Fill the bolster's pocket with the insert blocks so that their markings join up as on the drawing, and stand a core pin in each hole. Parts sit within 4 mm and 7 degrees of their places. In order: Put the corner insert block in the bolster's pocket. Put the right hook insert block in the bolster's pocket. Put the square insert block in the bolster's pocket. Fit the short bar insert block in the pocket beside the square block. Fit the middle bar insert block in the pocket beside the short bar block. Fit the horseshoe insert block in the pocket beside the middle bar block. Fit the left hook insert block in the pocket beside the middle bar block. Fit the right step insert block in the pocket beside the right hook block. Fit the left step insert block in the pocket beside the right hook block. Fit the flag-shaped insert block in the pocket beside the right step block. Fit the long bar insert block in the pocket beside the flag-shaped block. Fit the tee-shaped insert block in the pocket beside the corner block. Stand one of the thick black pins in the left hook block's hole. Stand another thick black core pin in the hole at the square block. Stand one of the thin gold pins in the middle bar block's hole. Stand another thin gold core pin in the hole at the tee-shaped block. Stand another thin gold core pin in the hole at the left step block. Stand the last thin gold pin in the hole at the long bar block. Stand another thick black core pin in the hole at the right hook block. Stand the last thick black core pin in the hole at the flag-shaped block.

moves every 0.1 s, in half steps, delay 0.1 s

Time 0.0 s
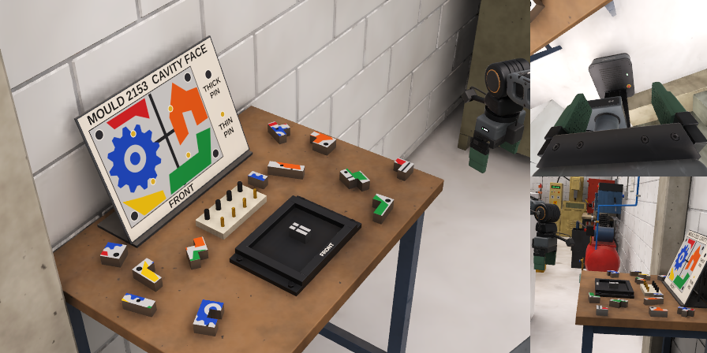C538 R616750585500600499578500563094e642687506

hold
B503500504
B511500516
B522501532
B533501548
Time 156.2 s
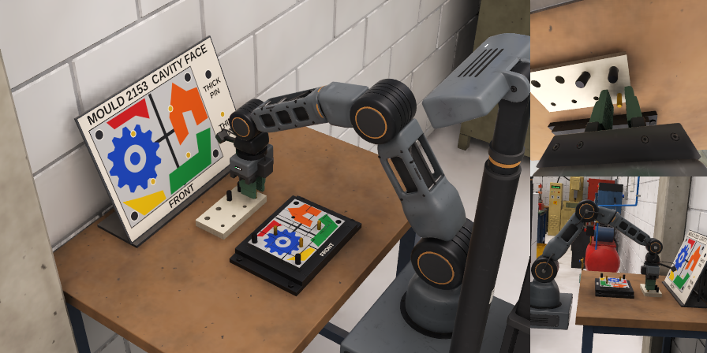C538 R487782600500600500558500581021e550697555

hold
hold
R500500500500500500485
hold
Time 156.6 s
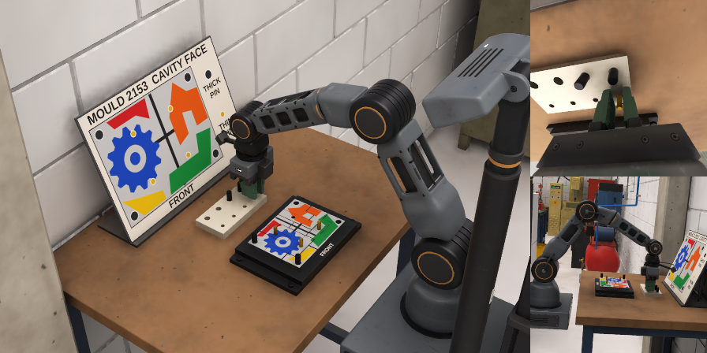C538 R487783600500600500558500581008e550697555

hold
hold
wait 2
R500492500
R500484500
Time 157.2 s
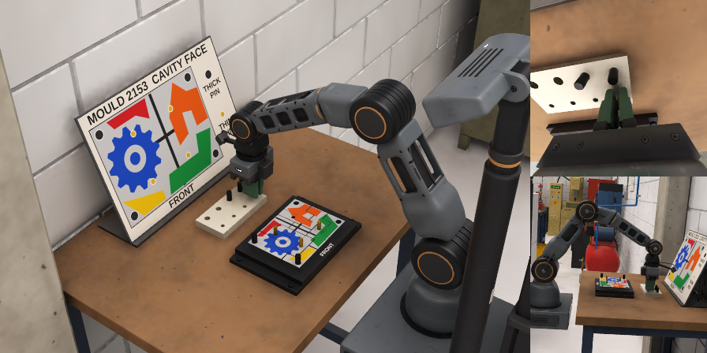C538 R487782600500600500558500581006e550697555

R502468498
R506458496
R517460483
R528472468
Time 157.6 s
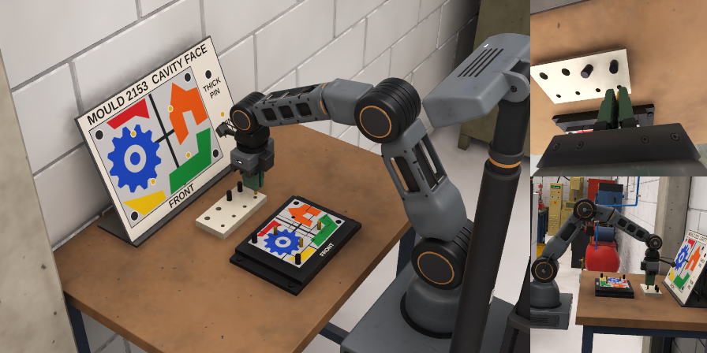C538 R489775598500600500558500581006e554694552

R543486451
R552496440
R560500432
R562500432
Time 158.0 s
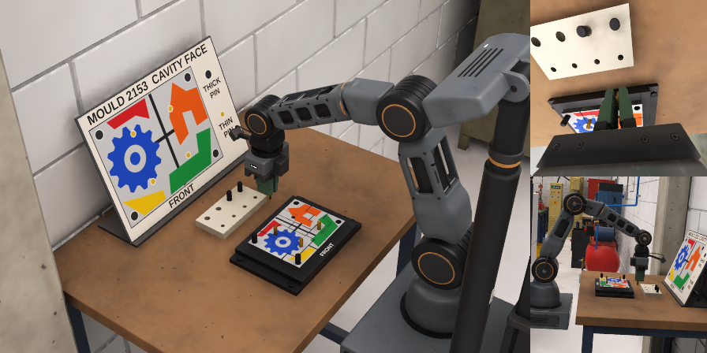C538 R499773586500600500558500581006e564689543

R552500442
R539500455
R524500472
R513500485
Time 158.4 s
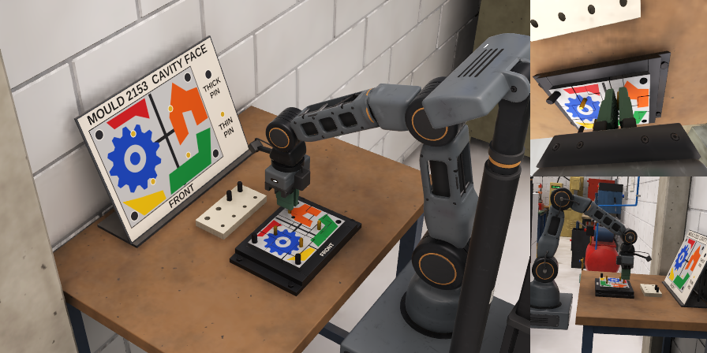C538 R508773577500600500558500581006e573686537

hold
hold
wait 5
R500502500
R502506500
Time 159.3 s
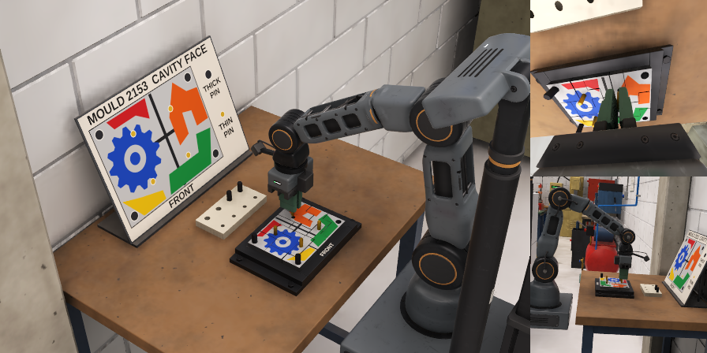C538 R508773576500600500558500581006e574686537

R502510500
R502510500
R500510500500500498500
R500510500
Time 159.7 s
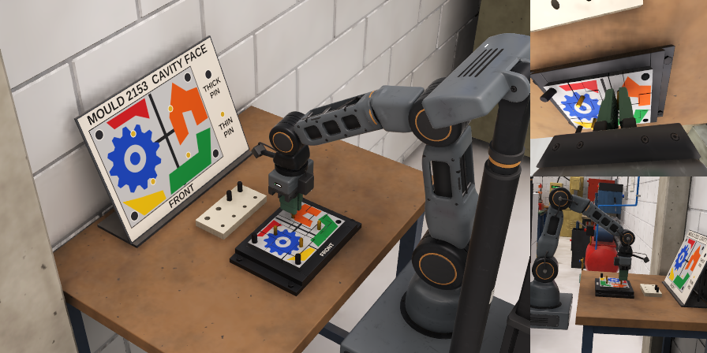C538 R508775576500600500558500581006e573686537

R500512500
R500512500
R500510500
R500506500
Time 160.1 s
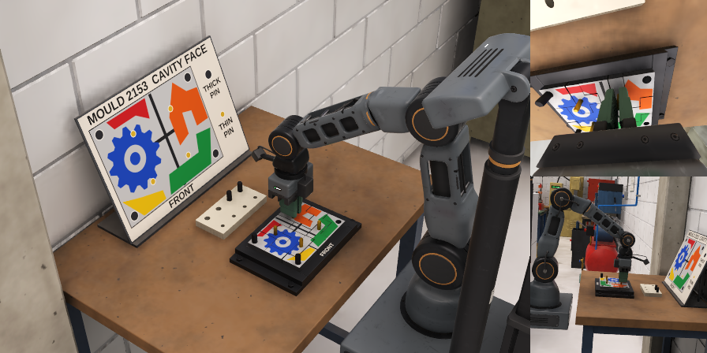C538 R508777576501600500558500581006e572686538

R500504500500500500510
R500502500500500500509
hold
hold
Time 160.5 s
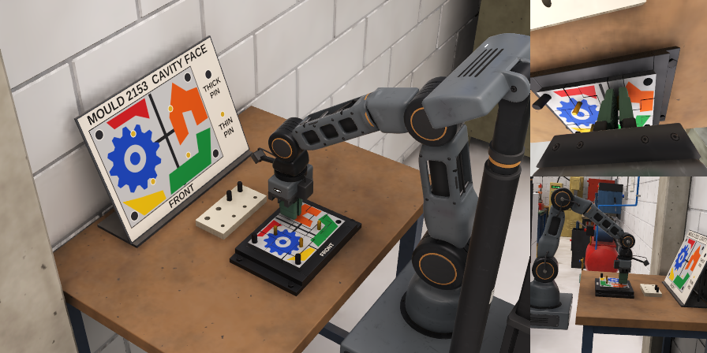C538 R508778576501600500558500581006e572686538

hold
hold
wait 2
R500494500
R500484500
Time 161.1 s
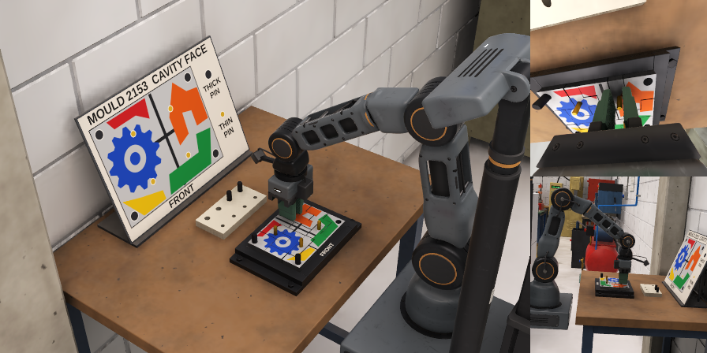C538 R508778576501600500558500581015e572686538

R500466502
R496452504500500500510
R485454509
R471466518
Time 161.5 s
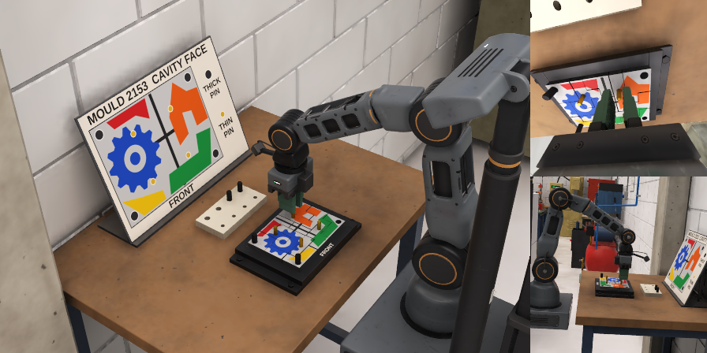C538 R508772576501600500558500581015e574686537

R450482531500502500500
R433494543
R419504550
R415512552
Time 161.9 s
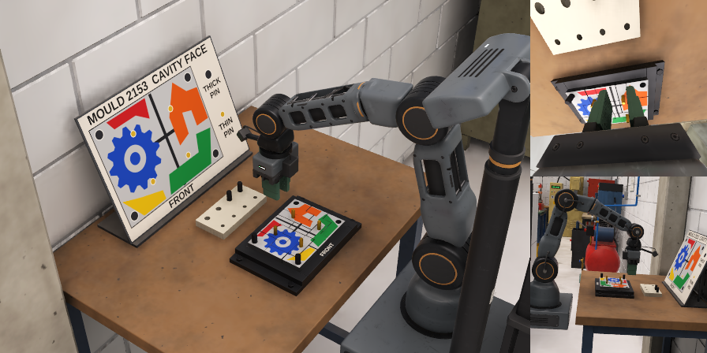C538 R496767584501600500559500581025e562689544

R415528554500500502500
R417542552
R429544545
R442538534
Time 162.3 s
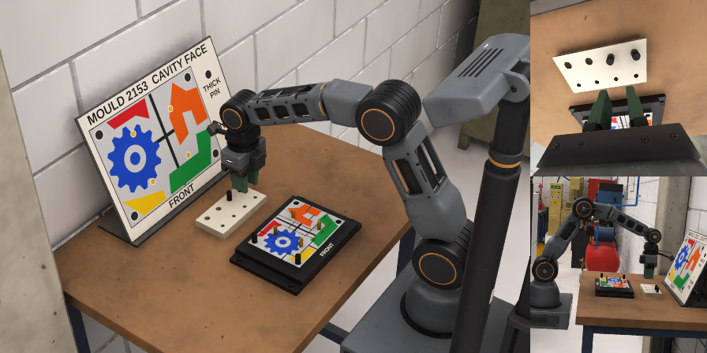C538 R479773594501600499559500581025e547698553

R463524522
R481510511
hold
hold
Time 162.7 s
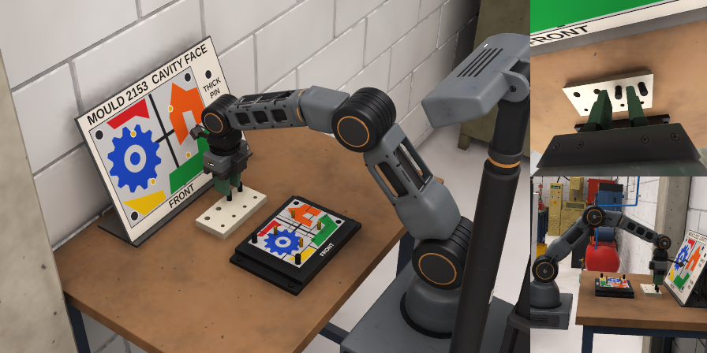C538 R473777598501600499559500581025e542702556

hold
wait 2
R500506502
R500512500
R500516500
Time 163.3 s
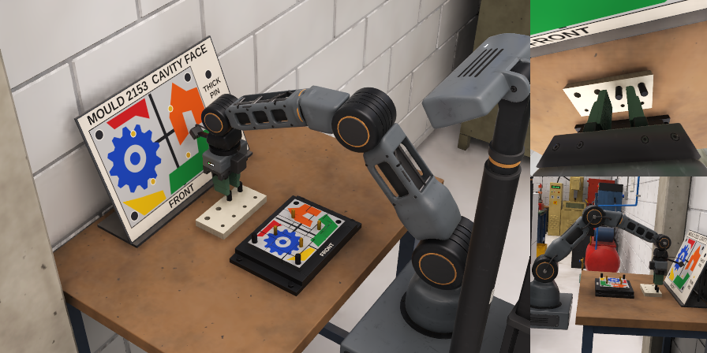C538 R473778599500600500559500581025e542703556

R498516500
R500516500
R500516500500500500494
R500512500
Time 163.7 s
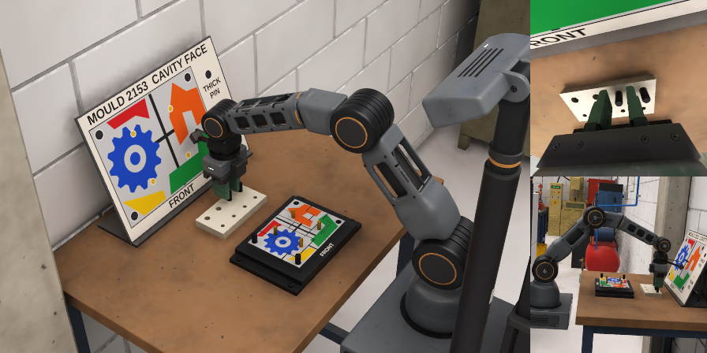C538 R472781598500600500559500581025e541703557

hold
R500502500
R500500500500500502477
hold
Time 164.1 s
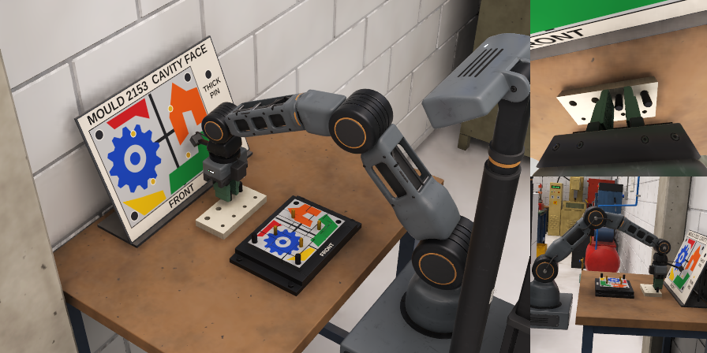C538 R472783598500600500559500581019e541704557

hold
R500500500
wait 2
R500492500
R500482500
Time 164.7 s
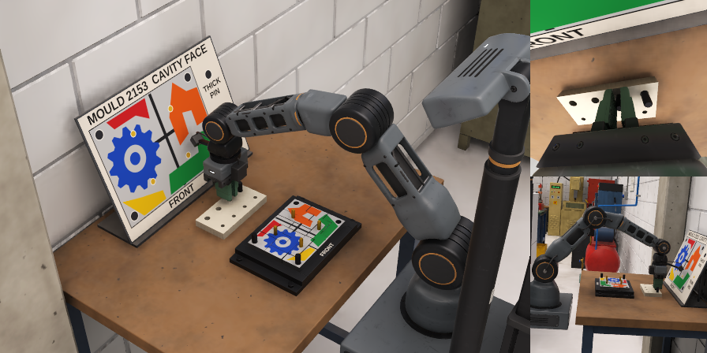C538 R472783598499600500559501581010e541703557

R502462498
R508448495
R525452488
R547468481500500498500
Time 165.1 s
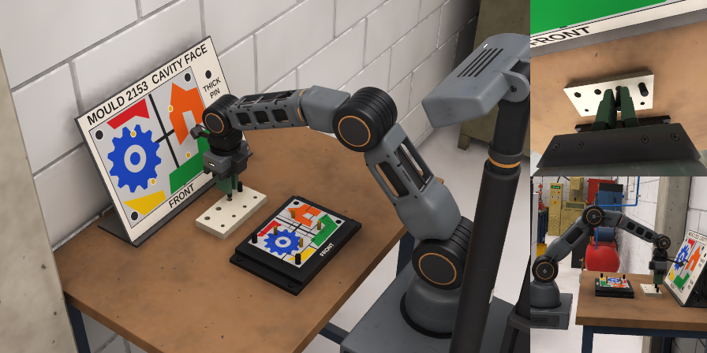C538 R473774598499600500559501581010e545700554

R574486469
R594494460
R607498453
R609500453
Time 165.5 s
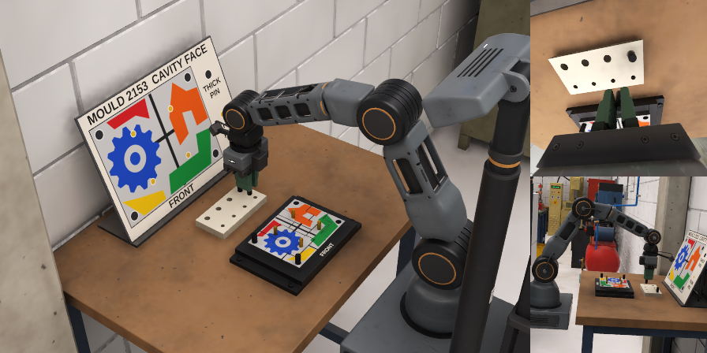C538 R490771591499600500559500581010e559691546

R611500452
R611500450
R611500450
R609500453500500498500
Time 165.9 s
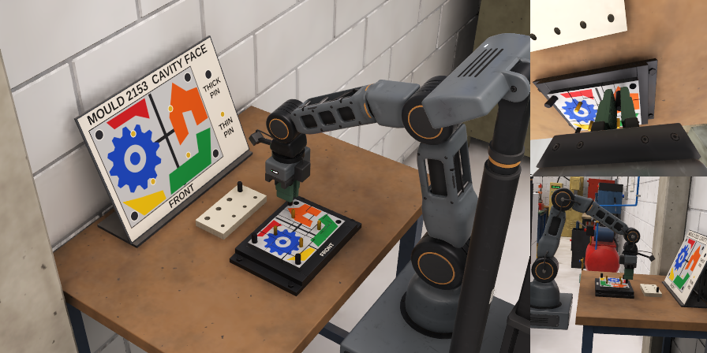C538 R512771581499600500559500581010e578685534

R596502460
R576506467
R549506479
R525504490
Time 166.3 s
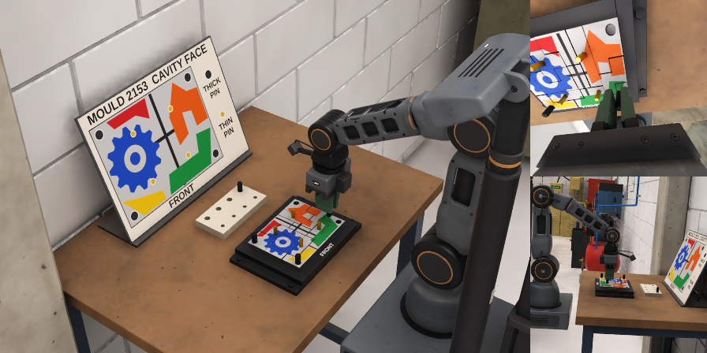C538 R531772573500600500559500581010e592686524

R508502497
R502502500
R500500500
hold
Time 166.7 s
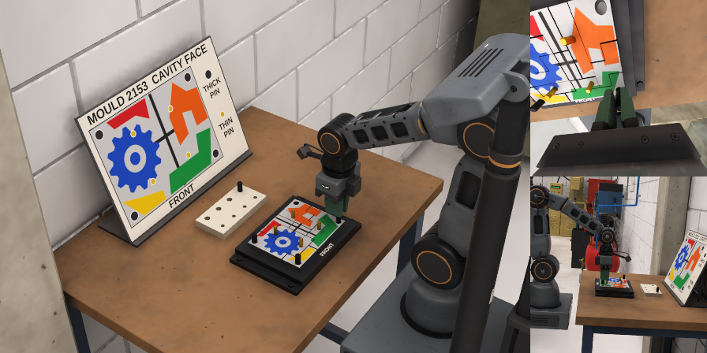C538 R533773572500600500559500581010e592686524

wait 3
R500502500
R500506500500500502500
R500510502
R500510502
R500512500
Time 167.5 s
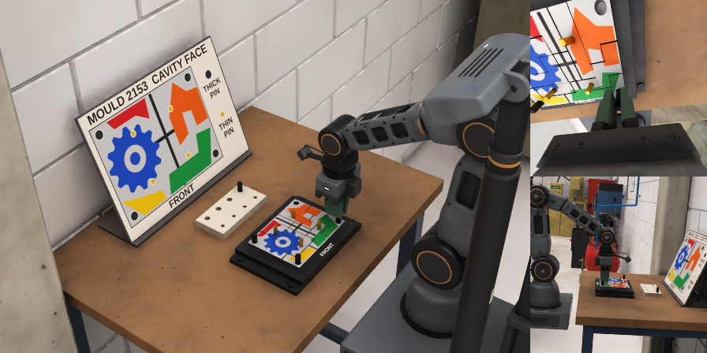C538 R533774572499600500559500581010e592686524

R500510500
R500510500
R500512500
R500510500
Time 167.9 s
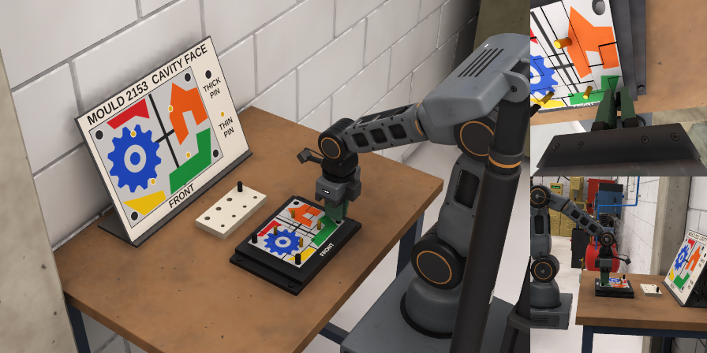C538 R533776572499600500559500581010e591685525

R500506500
R500504500500500500510
R500502500500500500509
hold
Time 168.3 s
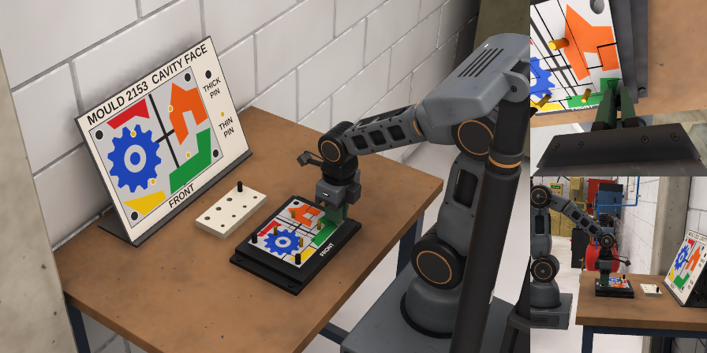C538 R533778572499600500559500581010e590685525

hold
hold
hold
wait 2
R500492500
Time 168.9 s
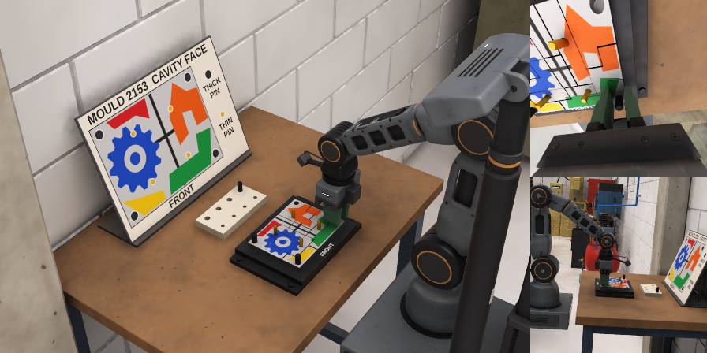C538 R533778572499600500559500581019e590685525

R500482500
R498464500
R494452504500500500506
R477454514
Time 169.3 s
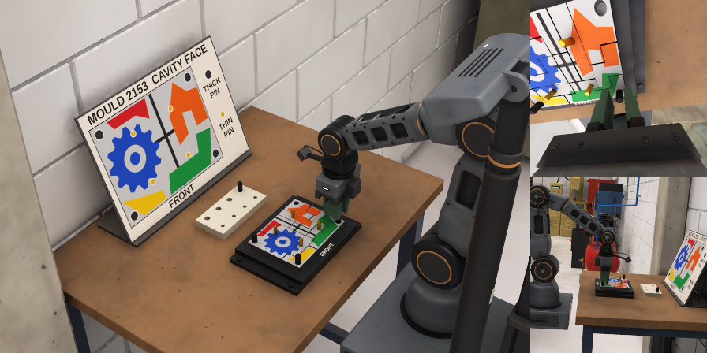C538 R532771572499600500559500581019e593686523

R458468527
R433486543
R415496554
R404500561
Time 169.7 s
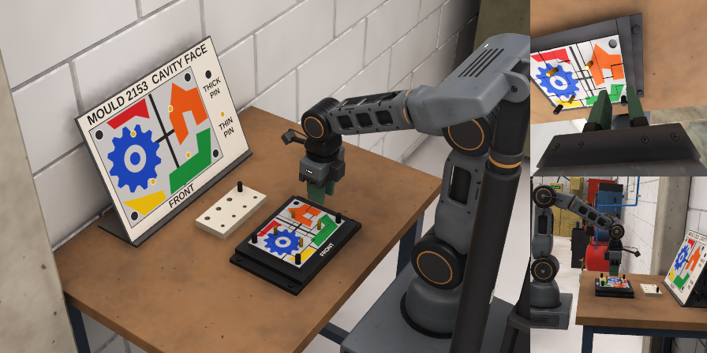C538 R522767579499600500559500581025e587685528

R400500563
R400502565
R400510563
R400526563
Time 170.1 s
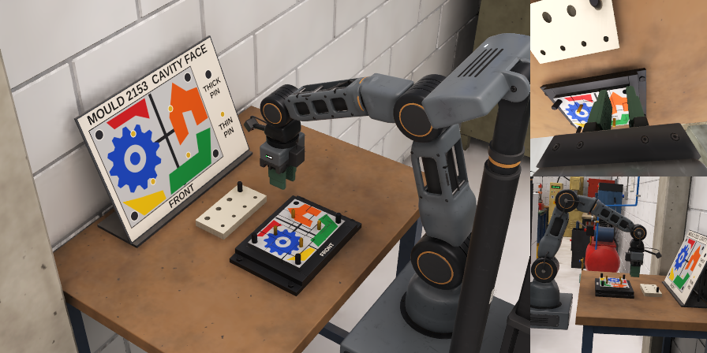C538 R499767593500600500559500581025e564689546

R402540561
R415546554
R433542543
R456528529
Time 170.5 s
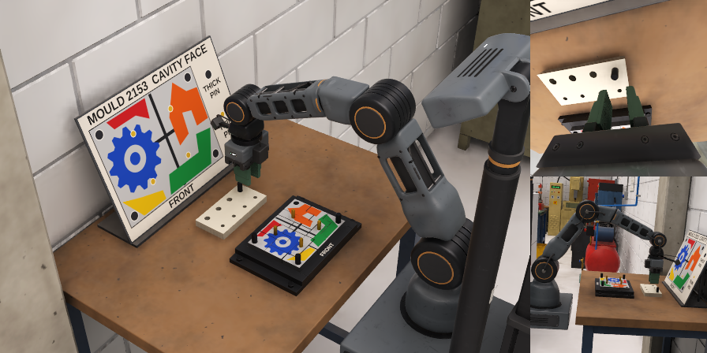C538 R481776604500600500559500581025e547700557

R477512516
hold
hold
R500500500
hold
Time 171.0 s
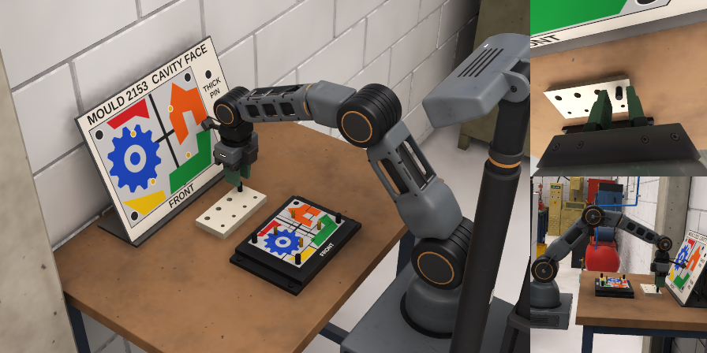C538 R478777606499600500559500581025e545702559

hold
R500510500500500498500
R500518500
R500524500
R500520500500500500494
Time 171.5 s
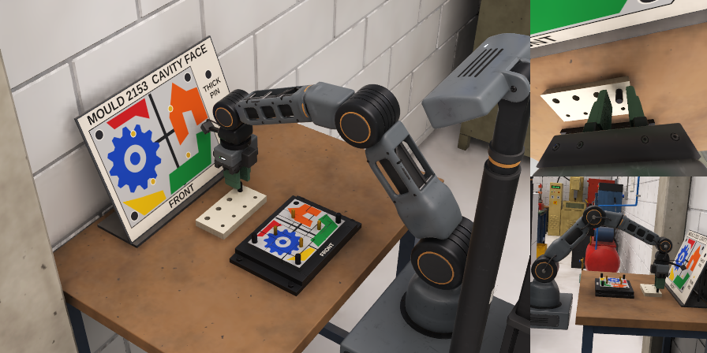C538 R478781606500600500559500581025e544703559

R500514500
R500508500
hold
hold
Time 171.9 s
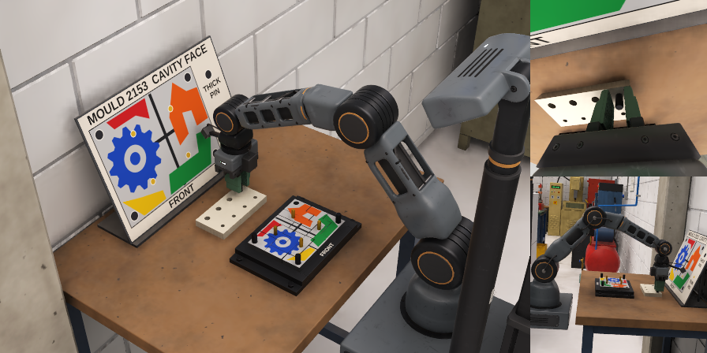C538 R478783606500600500559500581019e543703560

R500500502500500500481
hold
R500500500
hold
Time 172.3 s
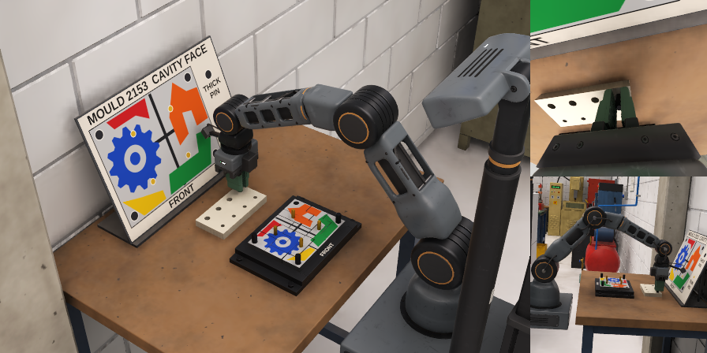C538 R478783606500600500559500581010e543703560

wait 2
R500492500
R500482500
R502462500
R506448496
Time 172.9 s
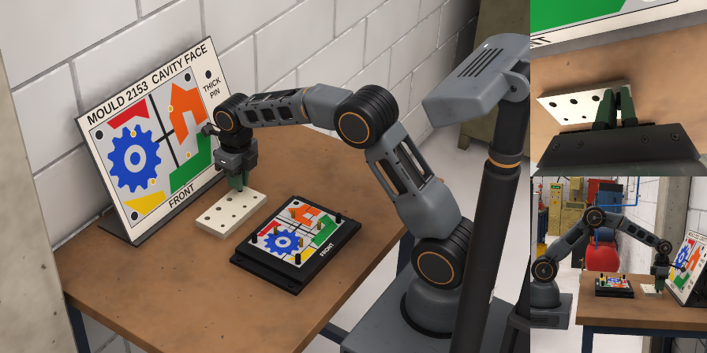C538 R478780606500600500559500581010e544702559

R521452487
R541468477
R564486466
R579494457
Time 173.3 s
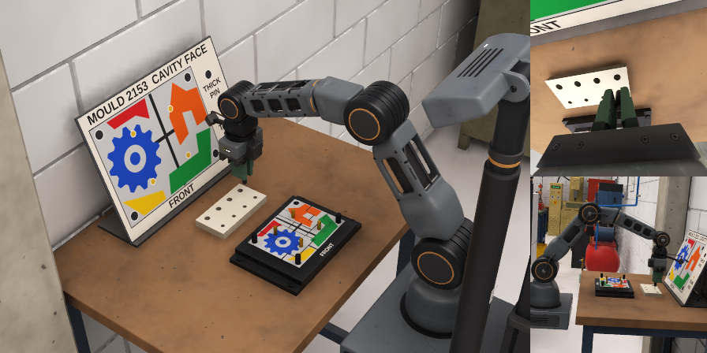C538 R484772603500600500559500581010e552696554

R589498450
R591500448
R579504455498500498500
R564506464
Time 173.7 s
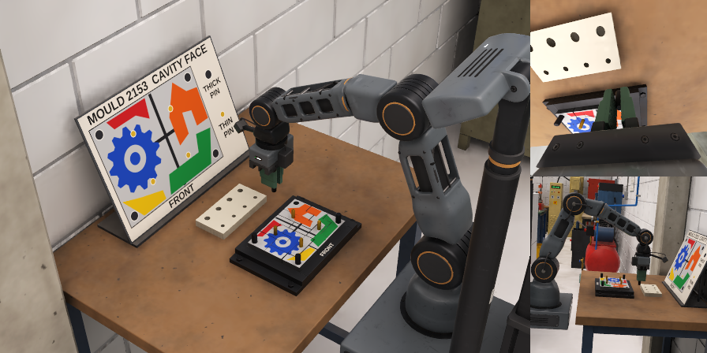C538 R503771593500600500559500581010e566688544

R543508477
R523506488
hold
hold
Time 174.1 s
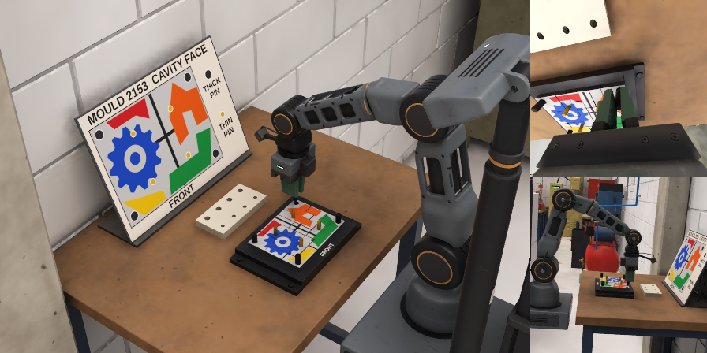C538 R510773588500600500559500581010e571687541

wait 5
R500502498
R502506498500500502500
R502510498
R502510500
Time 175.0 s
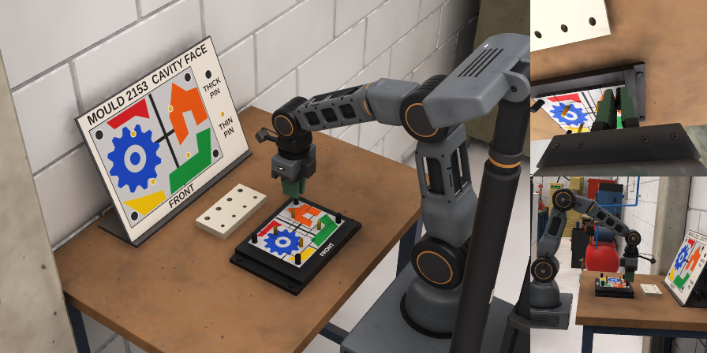C538 R510773588500600499559500581010e571687541

R500510500
R500512500
R500512500
R500512500
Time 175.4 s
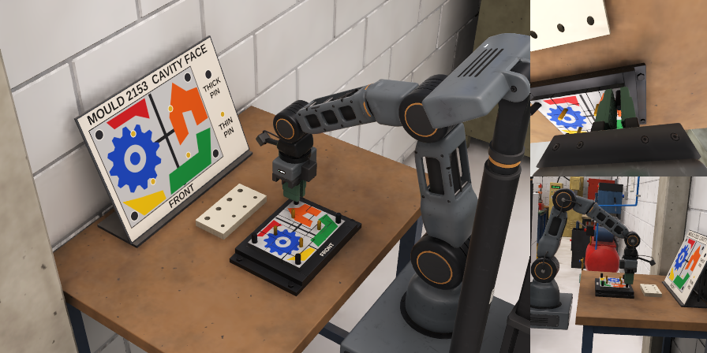C538 R511776588500600500559501581010e570687541

R500510500
R500506500
R500504500500500500510
R500502500500500500509
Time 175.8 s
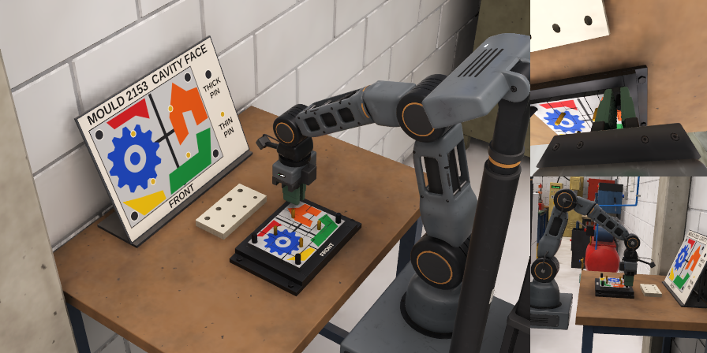C538 R511778588500600500559501581010e569687542

hold
hold
hold
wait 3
R500494500
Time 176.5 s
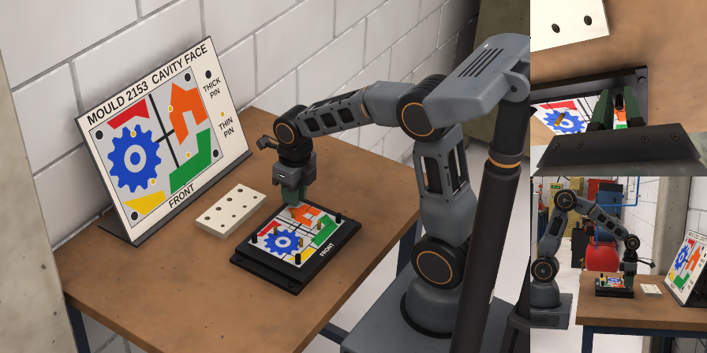C538 R511778588500600499559501581019e569687542

R500484500
R500460498
R500436500500500500540
R502412500
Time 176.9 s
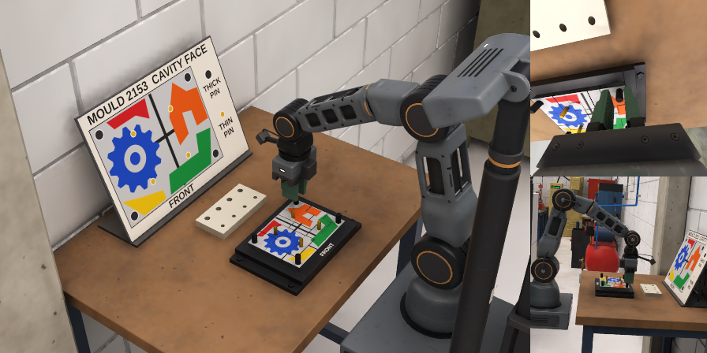C538 R510772588500600500559501581019e571687541

R502400500
R500406498
R500424500500500500500
R500450500
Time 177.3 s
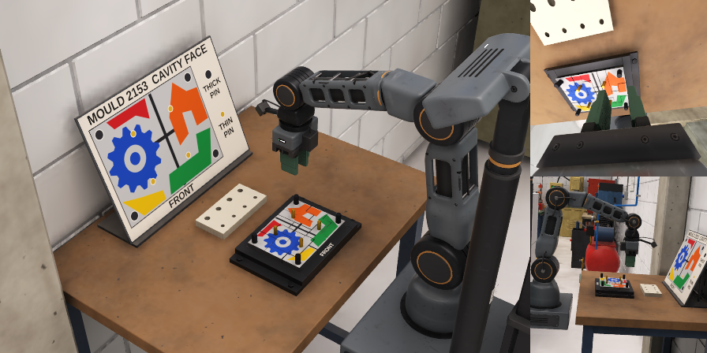C538 R511751588499600500559501581037e577686536

R500474500
hold
hold
hold
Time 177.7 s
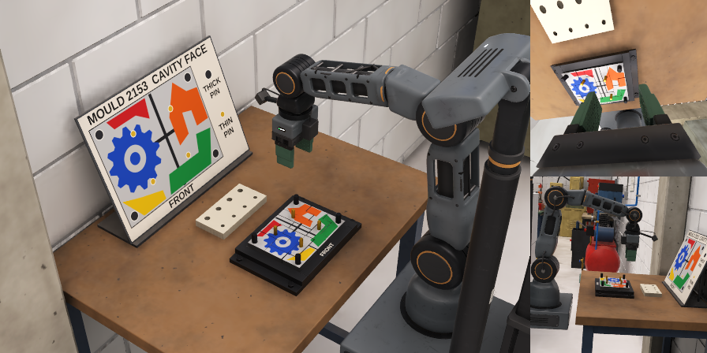C538 R511748588499600500559501581059e577685536

hold
hold
hold
hold
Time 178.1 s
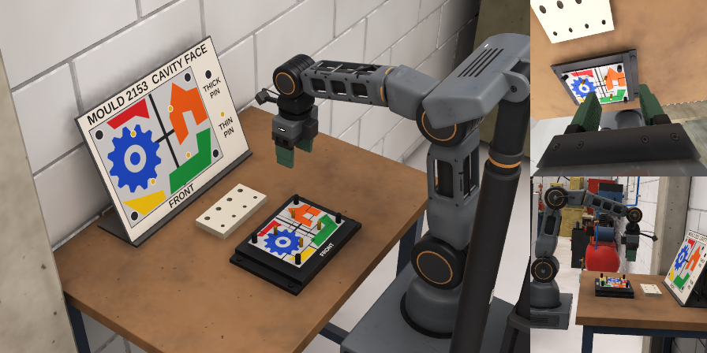C538 R510748588499600500559501581059e577685536

hold
hold
hold
hold
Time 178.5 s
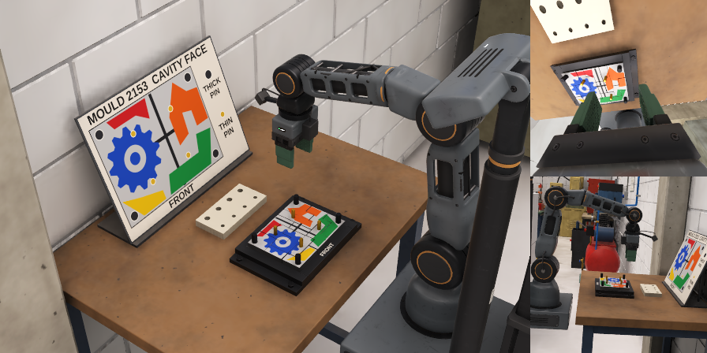C538 R510748588500600500559501581059e577685536

done
